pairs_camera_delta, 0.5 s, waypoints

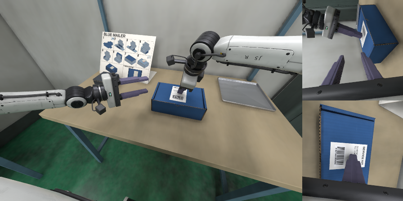R 146 -47 535, -1 39 92, 31 -88 37, 0. L -28 -69 476, 89 -22 41, -6 81 58, 50. Base. Head 15 42. Camera 419, 0 -74 -67

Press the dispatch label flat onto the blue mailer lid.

R: position x=+0 y=+6 z=+4 | L: position x=-22 y=-28 z=-1 rotation rx=-0.4 ry=+4.3 rz=+3.3 | base forward=+0 left=+0 turn_left=+0.0
